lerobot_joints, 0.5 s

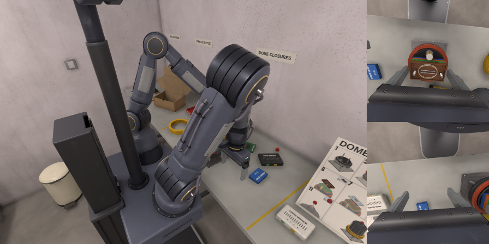R joints -9 18 2 130 -32 40 38, 326 -171 971, 0 0 -100, -1 100 0, 100. L joints -47 36 -22 112 -8 44 35, 377 38 984, 1 0 -100, -1 100 0, 100. Torso joints 573. Base. Camera -82 -534 1548, 39 74 -54, 86 -50 -7
{"right_j1.pos": -9.4, "right_j2.pos": 18.0, "right_j3.pos": 2.1, "right_j4.pos": 130.3, "right_j5.pos": -32.4, "right_j6.pos": 40.3, "right_j7.pos": 37.6, "right_grip.pos": 91, "left_j1.pos": -47.1, "left_j2.pos": 35.6, "left_j3.pos": -21.7, "left_j4.pos": 112.3, "left_j5.pos": -7.7, "left_j6.pos": 43.6, "left_j7.pos": 34.8, "left_grip.pos": 91, "t1.pos": 573.1, "forward.pos": 0.0, "left.pos": 0.0, "turn_left.pos": 0.0}

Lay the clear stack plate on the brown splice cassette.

{"right_j1.pos": -9.8, "right_j2.pos": 13.9, "right_j3.pos": 3.7, "right_j4.pos": 128.9, "right_j5.pos": -29.1, "right_j6.pos": 45.6, "right_j7.pos": 35.2, "right_grip.pos": 91, "left_j1.pos": -48.6, "left_j2.pos": 31.3, "left_j3.pos": -22.2, "left_j4.pos": 111.1, "left_j5.pos": -8.4, "left_j6.pos": 49.2, "left_j7.pos": 35.1, "left_grip.pos": 91, "t1.pos": 573.2, "forward.pos": -0.1, "left.pos": 0.2, "turn_left.pos": 0.0}
